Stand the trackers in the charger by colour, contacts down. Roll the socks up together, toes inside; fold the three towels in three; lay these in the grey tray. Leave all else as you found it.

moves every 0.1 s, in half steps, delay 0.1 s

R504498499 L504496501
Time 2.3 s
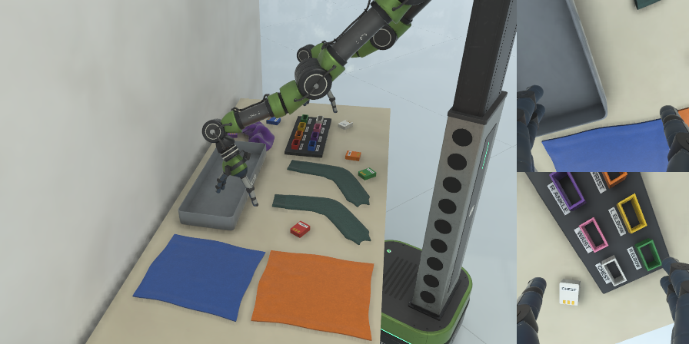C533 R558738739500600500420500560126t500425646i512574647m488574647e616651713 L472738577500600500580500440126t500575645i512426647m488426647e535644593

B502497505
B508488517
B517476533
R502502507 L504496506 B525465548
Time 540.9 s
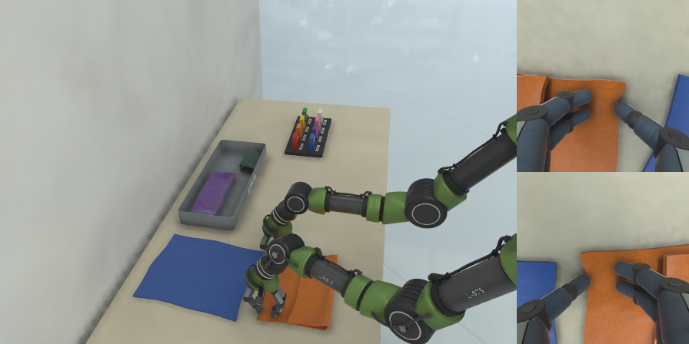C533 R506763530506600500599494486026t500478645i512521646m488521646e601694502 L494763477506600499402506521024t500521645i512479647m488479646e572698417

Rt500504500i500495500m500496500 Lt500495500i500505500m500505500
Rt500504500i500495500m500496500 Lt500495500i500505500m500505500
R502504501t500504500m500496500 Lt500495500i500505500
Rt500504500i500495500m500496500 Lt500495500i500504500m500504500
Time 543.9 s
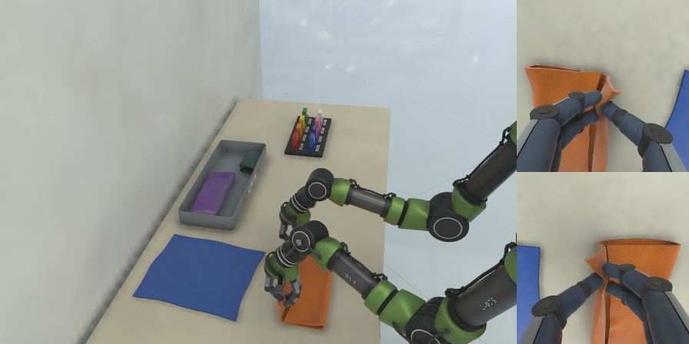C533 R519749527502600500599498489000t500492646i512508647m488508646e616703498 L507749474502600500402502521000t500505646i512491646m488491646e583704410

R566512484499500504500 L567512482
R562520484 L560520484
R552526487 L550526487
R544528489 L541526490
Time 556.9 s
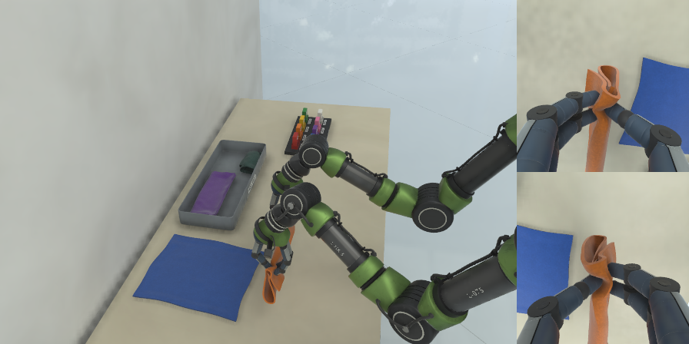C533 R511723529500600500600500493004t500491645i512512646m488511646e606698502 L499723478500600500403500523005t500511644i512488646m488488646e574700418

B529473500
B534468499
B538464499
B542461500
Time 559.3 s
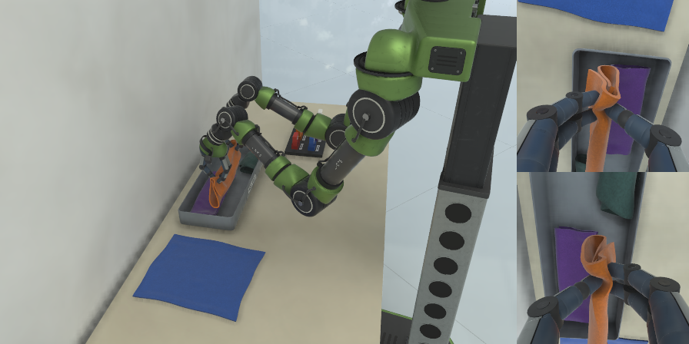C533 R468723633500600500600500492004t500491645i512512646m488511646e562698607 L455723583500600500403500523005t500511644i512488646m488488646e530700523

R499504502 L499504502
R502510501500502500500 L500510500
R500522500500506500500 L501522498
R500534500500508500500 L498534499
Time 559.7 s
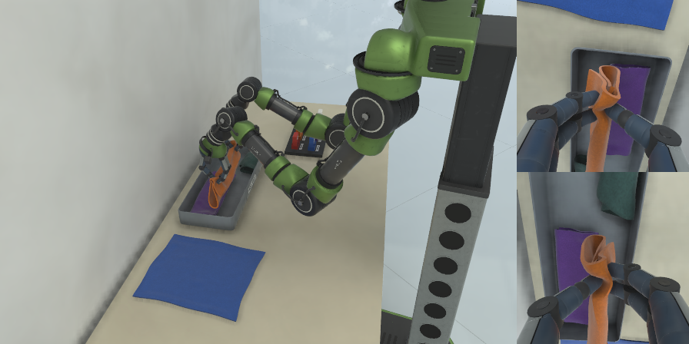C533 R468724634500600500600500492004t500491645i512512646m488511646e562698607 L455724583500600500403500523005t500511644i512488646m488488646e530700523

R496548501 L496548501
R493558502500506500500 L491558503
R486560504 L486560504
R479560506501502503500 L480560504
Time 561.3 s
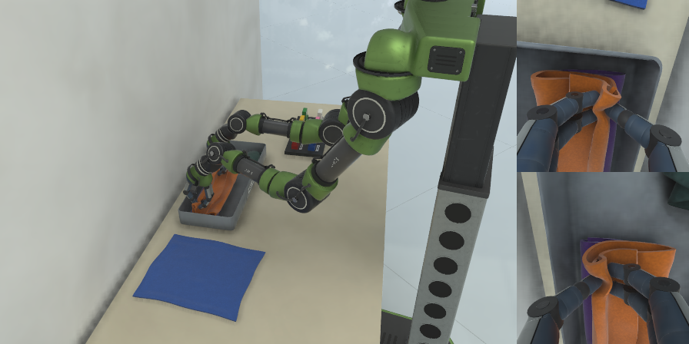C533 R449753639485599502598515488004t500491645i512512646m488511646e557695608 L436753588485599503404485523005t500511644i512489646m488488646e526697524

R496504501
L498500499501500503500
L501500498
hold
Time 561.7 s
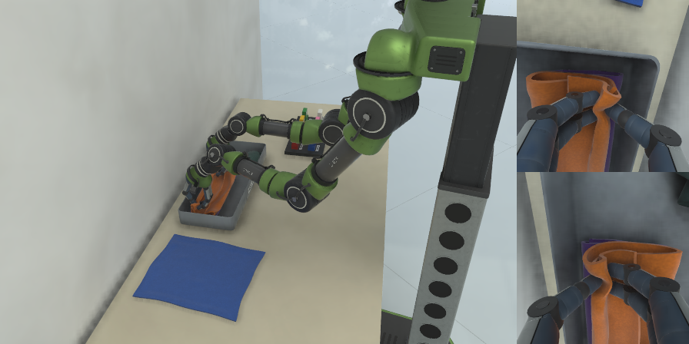C533 R448754639483599502598517488004t500491645i512512646m488511646e557695608 L435754589483599504404483523005t500511644i512489646m488488646e526697525

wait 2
Rt500510496i500494498m500493498 Lt500492496i500507497m500508497
Rt500500498i500501499m500501499 Lt500500499i500500499m500500499
Rt500489500i500508501m500509501 Lt500510501i500491500m500492500
Rt500486501i500510501m500511501 Lt500513501i500489500m500489500
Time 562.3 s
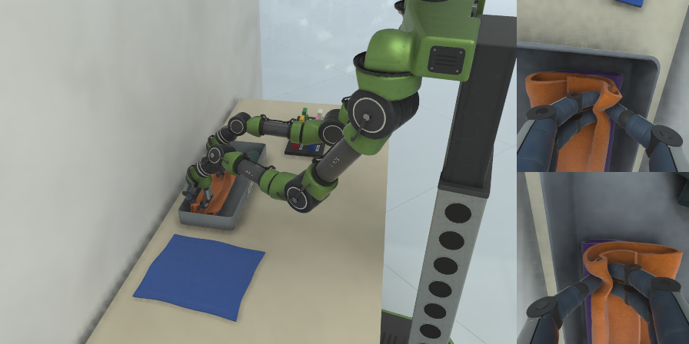C533 R448755639483599502598517488007t500489645i512513646m488513646e557695608 L435754589483598504404483523008t500512644i512488646m488487646e526697524

Rt500486501i500510501m500510501 Lt500513502i500489501m500489501
Rt500493500i500506500m500506500 Lt500506501i500494501m500494501
Rt500498500i500502500m500502500 Lm500498500
Lt500499500
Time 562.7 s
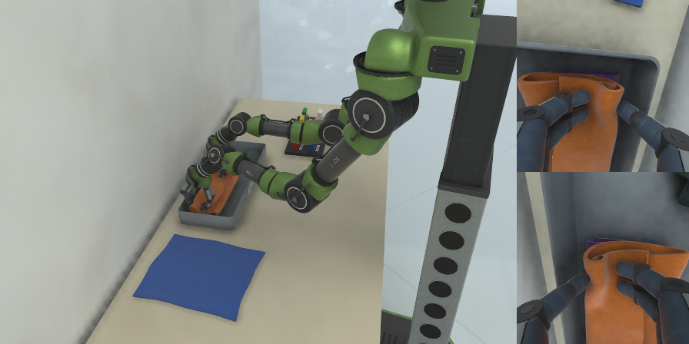C533 R448754639483598502598517488030t500475645i512522646m488523646e557695608 L435754588483598504404482523030t500525646i512477647m488477647e526697524

R503496499 L503496499
R501490498 L501492498
R498480499500498500500 L498480499
R496466501499498502500 L496466501
R497450501 L497450501501500503500
R503436499501498504500 L503438499
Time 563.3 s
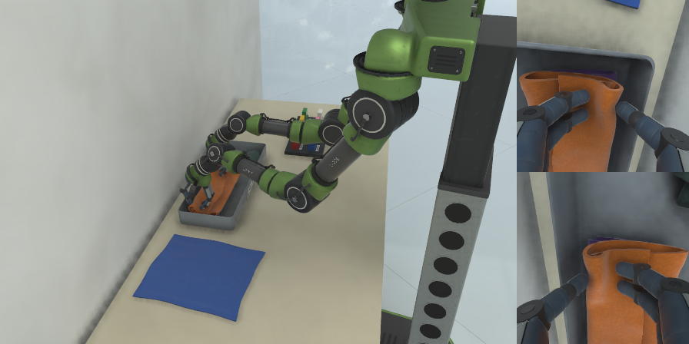C533 R448752639483598502598517488030t500476646i512523646m488523647e557695609 L435752589483598504404482523030t500524646i512477647m488477646e526697524

R514432496 L514434494
R528438492 L528438490
R539450489499500497500 L539450489
R544464489499500496500 L544464489499500497500
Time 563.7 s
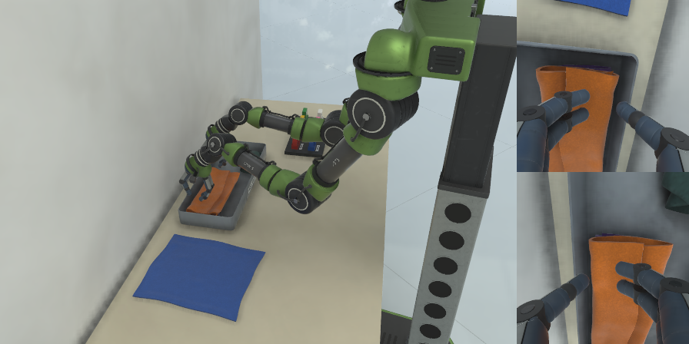C533 R449742639481598502598519489030t500476646i512523646m488523647e559696608 L436742588482598505404481523030t500524646i512477647m488477646e527698524

R542478488500500494500 L541478490499500496500
R535488490 L535486490497500495500
R528492492499500496500 L528494492
R519496493 L519496493499500497500
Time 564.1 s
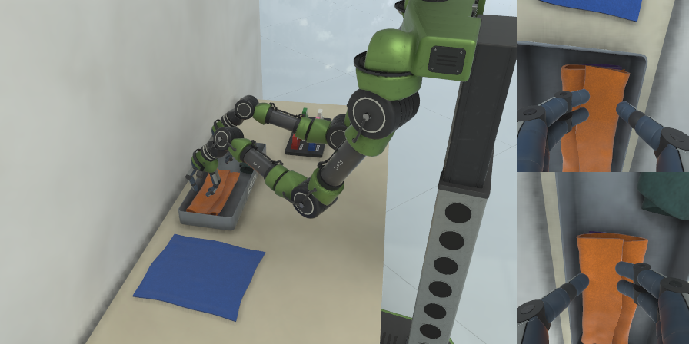C533 R455737637483599502598517489030t500476646i512523646m488523647e563699607 L443738587483599504404483523030t500524646i512477647m488477646e531701522

R512496495 L512498495
hold
hold
L503498499
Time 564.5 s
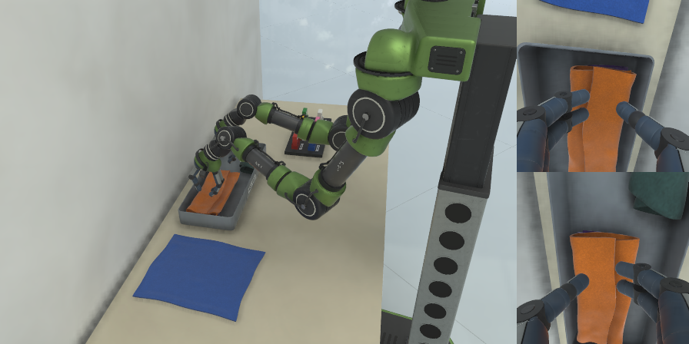C533 R458737637484599502598516489030t500476646i512523646m488523647e565700606 L445737586484599503404484523030t500524646i512477647m488477646e532701521

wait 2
B499502500
B495506500
B489513500
B483520500
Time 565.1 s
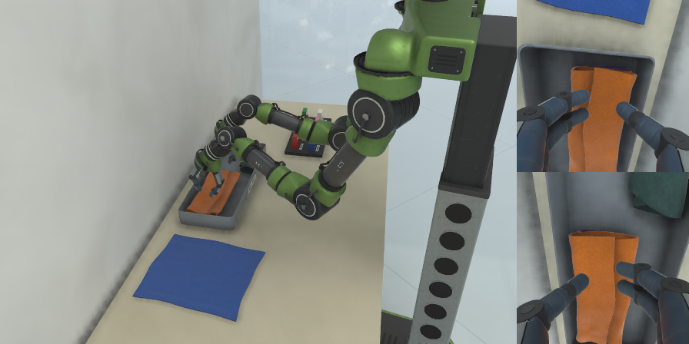C533 R458737636484599501598516489030t500476646i512523646m488523647e565700605 L445737585485599503404484523030t500524646i512477647m488477646e532701520

B477527500
B472533500
B468538500
B464542500
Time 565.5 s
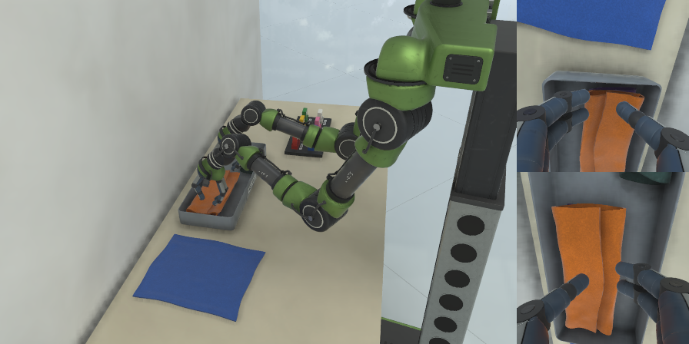C533 R462737621484599501598516489030t500476646i512523646m488523647e569700591 L450737571484599503404484523030t500524646i512477647m488477646e537701505

B461546500
B459549500
B457551500
B455552500
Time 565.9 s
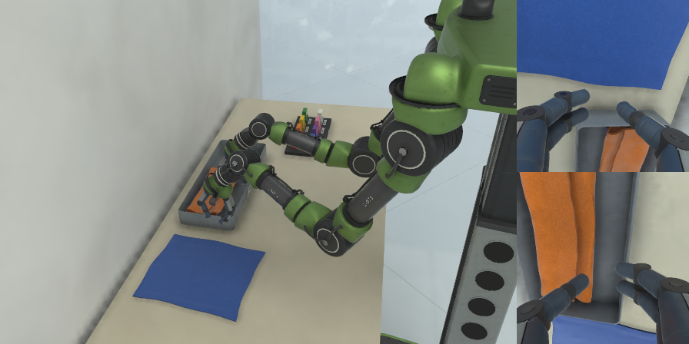C533 R470737597484599501598516489030t500476646i512523646m488523647e577700566 L457737546484599503404484523030t500524646i512477647m488477646e544701481

B455553500
R503498499 B456552500
B457551500
B459548500
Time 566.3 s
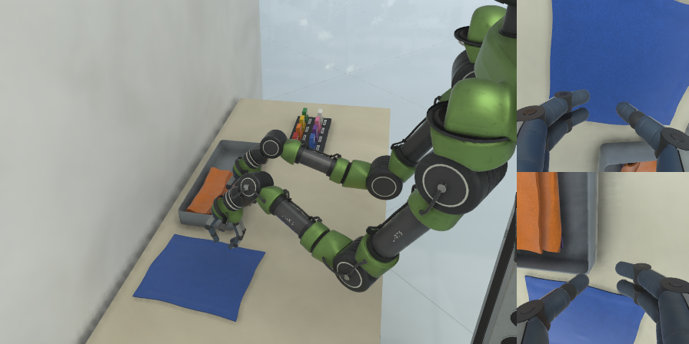C533 R478737567484599502598516489030t500476646i512523646m488523647e585700537 L465737516484599504404484523030t500524646i512477647m488477646e552701452

B462545500
B466541500
B470536500
B474530500
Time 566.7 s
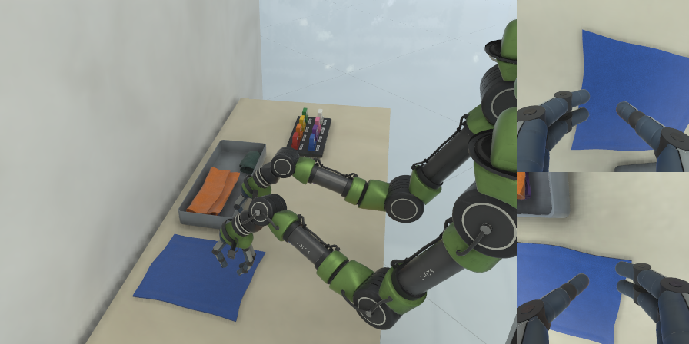C533 R485737542484599502598516489030t500476646i512523646m488523647e592700512 L473737491484599504404484523030t500524646i512477647m488477646e559701427

B479524500
B485518500
B491511500
B496505500
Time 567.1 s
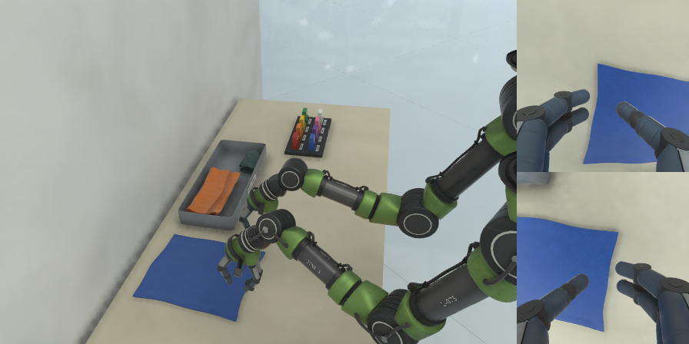C533 R490737528484599502598516489030t500476646i512523646m488523647e596700498 L477737477484599504404484523030t500524646i512477647m488477646e563701413

hold
hold
hold
hold
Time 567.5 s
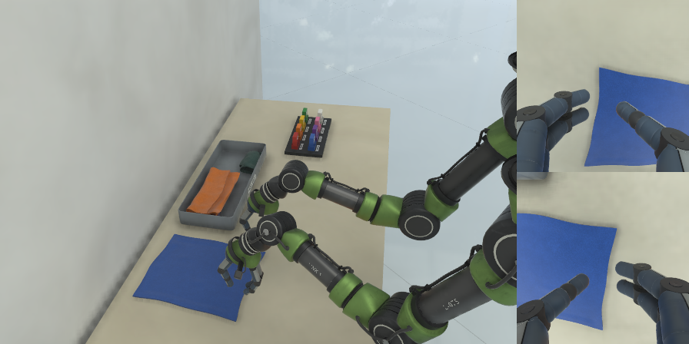C533 R490737527484599501598516489030t500476646i512523646m488523647e597700496 L477737476485599503404484523030t500524646i512477647m488477646e564701411

hold
hold
hold
hold
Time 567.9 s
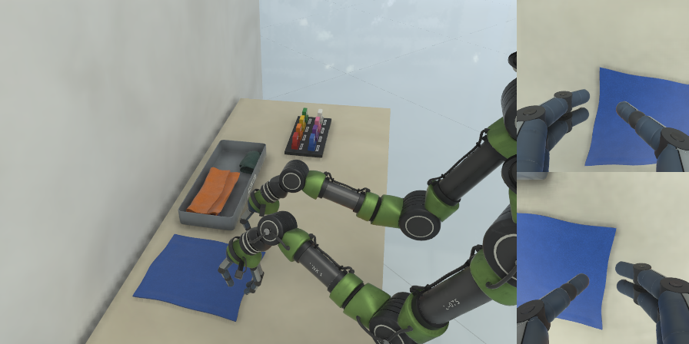C533 R490737527484599502598516489030t500476646i512523646m488523647e597700496 L477737476484599504404484523030t500524646i512477647m488477646e564701411

hold
hold
hold
R500502500t500497500i500503500m500503500 L500502500t500503500i500497500m500497500
R499508502501500498500 L496508501501500498500
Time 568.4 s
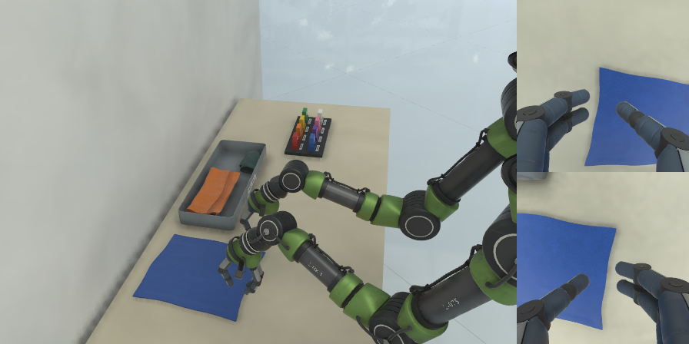C533 R490737527484599502598516489030t500476646i512523646m488523647e597700496 L477737476484599503404484523030t500524646i512477647m488477646e564701411

R496520507499502496500i500503500 L490518505499498496500
R493532510499504491500 L482530509499498491500
R489548513499504489500 L477546512497496489500
R489558515500506487500 L475560513498496487500
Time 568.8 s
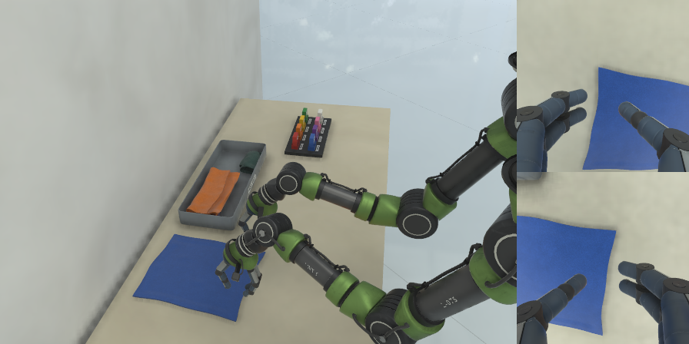C533 R489741528488599501598513488036t500473646i512526647m488526647e595699497 L475741477488599503403487522036t500527646i512474647m488474647e562700412

R491566514500506487500 L475566511497496489500
R493566510499506489500 L480568508499498489500
R496562505499504491500 L486562504499500491500
R497554503 L491556501500500494500
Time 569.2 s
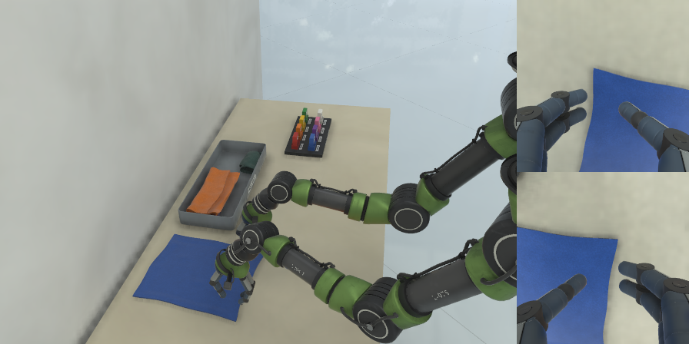C533 R487752530495600501599505485036t500473646i512526647m488526647e590696499 L471752479495600501402495520036t500527646i512474647m488474647e556696416

R499546502499502496500 L496548499499500496500
R500540500 L498540499
R500532500 L500532500501500498500
R503526499501502498500 L500526500
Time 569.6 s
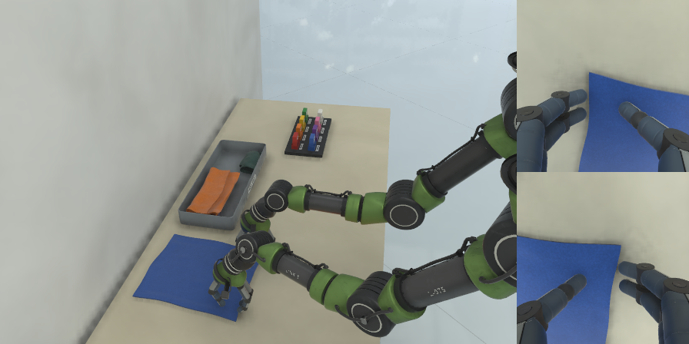C533 R487759531497600500599503484036t500473646i512526647m488526647e587693500 L470759479497600501402497520036t500527646i512474647m488474647e553693418

R503516499 L501518498
R503510499 L501510498500500500500
hold
L503502499
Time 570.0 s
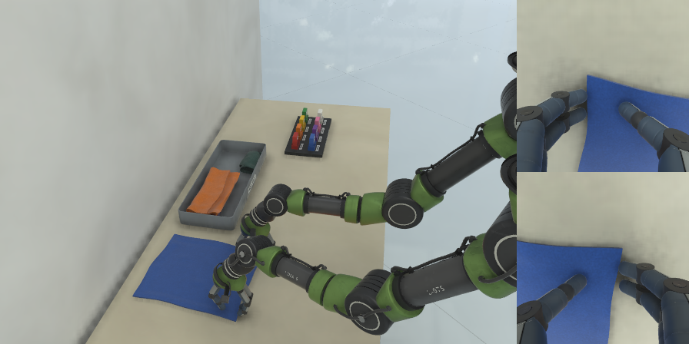C533 R487763531498600500598502483036t500473646i512526647m488526647e586693500 L470763479498600501402498521035t500527646i512474647m488474647e552692419

hold
Lt500501500
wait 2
R501502498t500505500i500495500m500495500 L503502499t500495500i500505500m500505500
R501504498 L503504499
Rt500505500i500495500m500495500 L503504499500500500500t500495500i500505500m500505500
R503504499t500505500i500495500m500495500 Lt500495500i500505500m500505500
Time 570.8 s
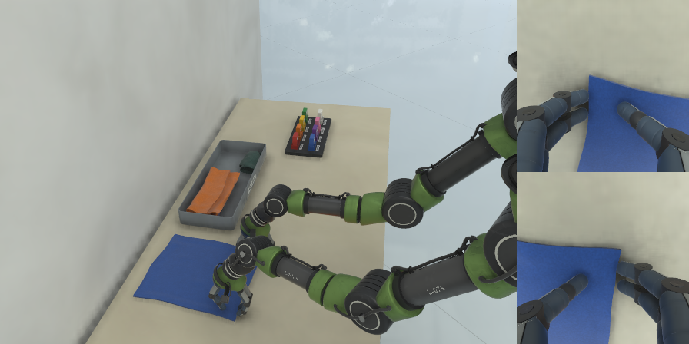C533 R487763531498600501598502483030t500475646i512523647m488523647e586692500 L470763480498600501402498520030t500524645i512477647m488477647e552692419

Rt500505500i500495500m500495500 Lt500495500i500505500m500505500
Rt500505500i500495500m500495500 Lt500495500i500505500m500505500
Rt500505500i500495500m500495500 Lt500495500i500505500m500505500
Rt500505500i500495500m500495500 Lt500495500i500505500m500505500
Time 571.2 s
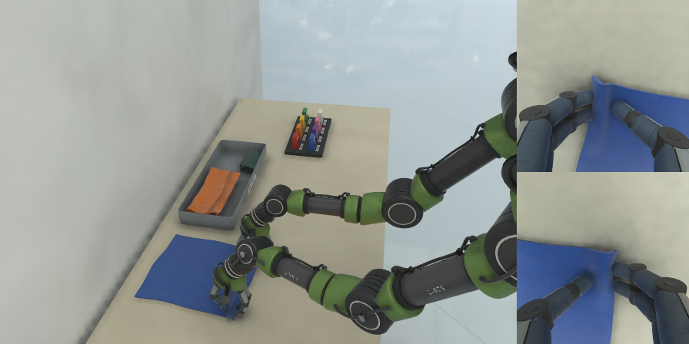C533 R486763531498600501598502483020t500480645i512517647m488517647e586692500 L470763480497600501402497520019t500519645i512483647m488483647e552692419

Rt500505500i500495500m500495500 L503504497t500495500i500505500m500505500
Rt500505500i500495500m500495500 Lt500496500i500506500m500505500
Rt500505500i500495500m500495500 Lt500496500i500506500m500505500
Rt500505500i500495500m500495500 Lt500496501i500506500m500505500
